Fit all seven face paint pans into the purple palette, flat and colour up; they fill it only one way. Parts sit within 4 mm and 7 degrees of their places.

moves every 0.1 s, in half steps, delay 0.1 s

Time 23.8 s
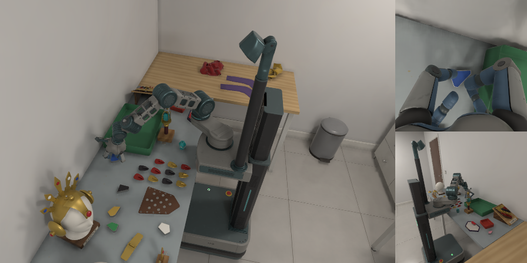C541 R401806536473593525567500574037t500476657i521500625m500532658r479500625e471706545

hold
hold
Rt500485500m500507500
hold
Rt500489500
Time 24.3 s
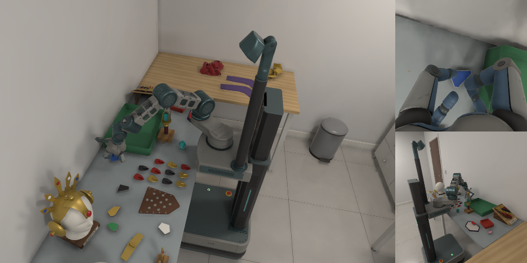C541 R401806536473593524567500574042t500472658i521500625m500534658r479500625e471706545

hold
hold
hold
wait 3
R500514500
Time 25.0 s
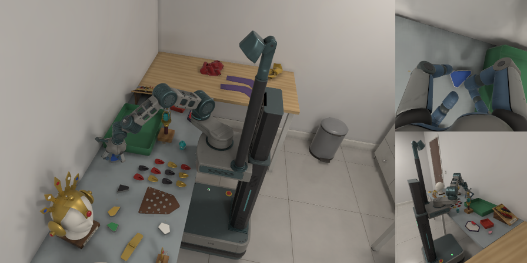C541 R400806536473593524567500574059t500461658i521500625m500539658r479500625e471706546

R501526502500498500500
R501530502
R501526502
R500520500
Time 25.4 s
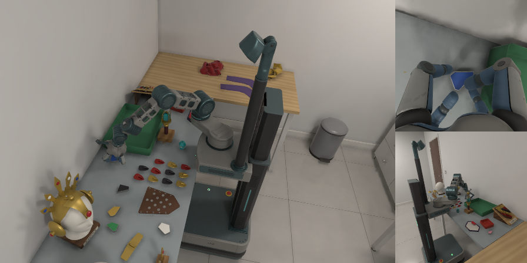C541 R401811537473593524566500575059t500461658i521500625m500539658r479500625e470708545

R499514498
R499506498
hold
hold
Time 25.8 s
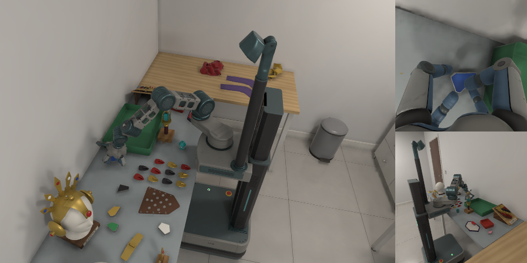C541 R400813536473593524566500575059t500461658i521500625m500539658r479500625e469710545

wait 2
Rt500510500m500489499
hold
Rt500508500
hold
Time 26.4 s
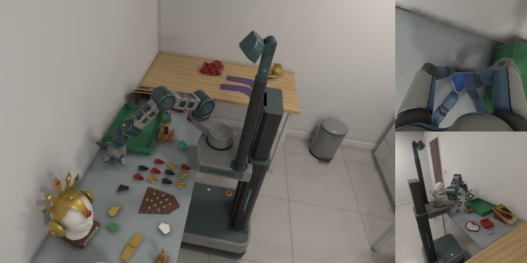C541 R401813536473593524566500575042t500470658i521500625m500531657r479500625e470710545

Rt500503500m500497500
Rt500504499m500496500
Rt500505499m500494500
Rt500505498m500493499
Rm500491498
Rt500505497m500491496
hold
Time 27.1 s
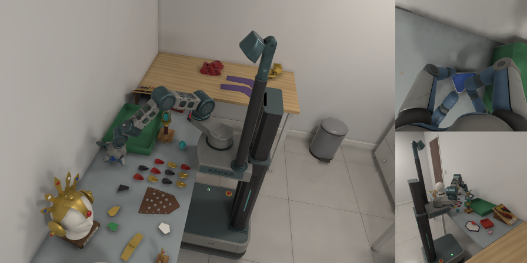C541 R401813536473593524566500575039t500472658i521500625m500529659r479500625e470710545

hold
R500482500e508498506
R500462500
R502438506500496500500
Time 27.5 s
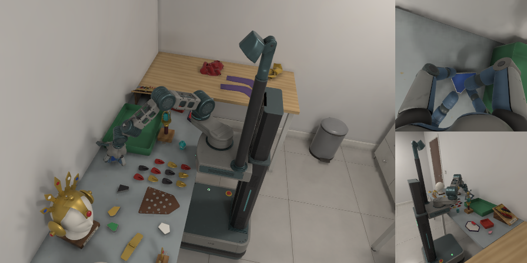C541 R400812536473593524566500575039t500471657i521500625m500529658r479500625e470710545

R501424512498492501500
R503410524496488499500
R507402538494486500500
R511404551492486500500
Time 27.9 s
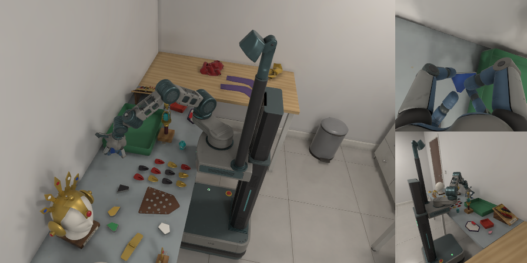C541 R401797539471593521562501578039t500471657i521500625m500529658r479500625e475700550

R514410563492486500500
R521418573492486502500
R525426578492486502500e563462571
R533436584494484502500
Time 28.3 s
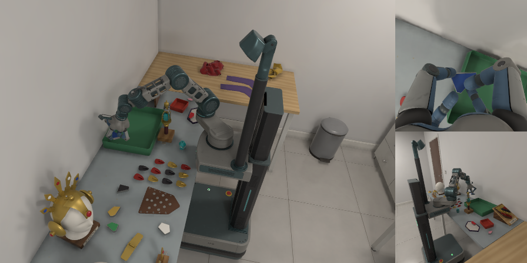C541 R404777551468594513553507584038t500471657i521500625m500529658r479500625e487688564

R536444587499486502500
R541450590501488502500
R547456588504488499500
R552462591508488498500
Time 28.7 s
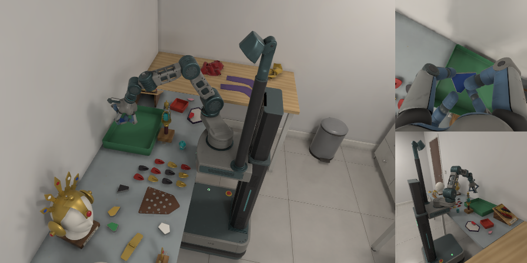C541 R411765569465593507544509589038t500471657i521500625m500529658r479500625e501681578

R554468591512488497500
R559474587511488495500
R563478586512488492500
R566482585512490492500
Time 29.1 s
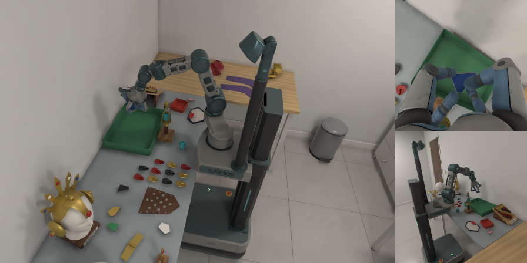C541 R422758588466593510536503593038t500471657i521500625m500529658r479500625e514677585

R570486584513490494500
R574492581510490493500
R577496578510488493500
R578500575512488492500
